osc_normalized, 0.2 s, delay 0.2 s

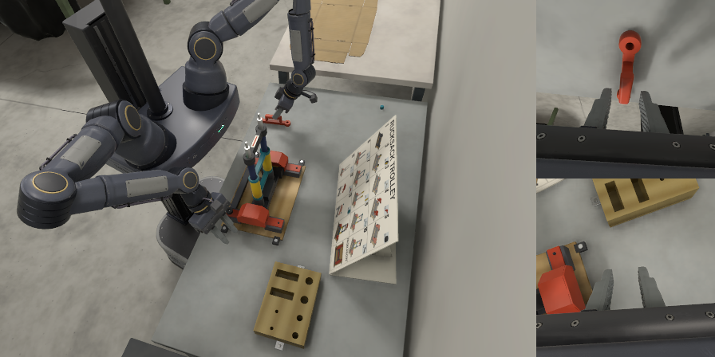R 410 -229 152, 48 0 -88, 0 -100 0, 31. L 213 337 64, -47 -16 -87, 32 -95 0, 35. Base. Camera 855 -544 1095, -39 46 -80, 84 54 -10

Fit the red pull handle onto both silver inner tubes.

[0.000, 0.000, 0.000, 0.000, 0.000, 0.000, 0.44, -0.029, -0.008, -0.042, 0.000, 0.000, 0.000, 0.37, 0.000, 0.000, 0.000]
